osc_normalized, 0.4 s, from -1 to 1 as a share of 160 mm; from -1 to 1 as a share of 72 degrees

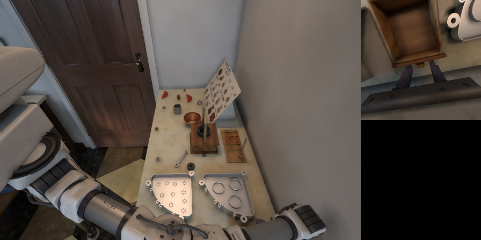R 900 -74 51, -4 0 -100, -1 100 0, 44. Base. Camera 618 -244 786, -6 74 -67, 100 3 -5

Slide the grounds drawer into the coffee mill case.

[-0.015, -0.002, -0.181, -0.002, 0.019, 0.001, 0.20, 0.000, 0.000, 0.000]
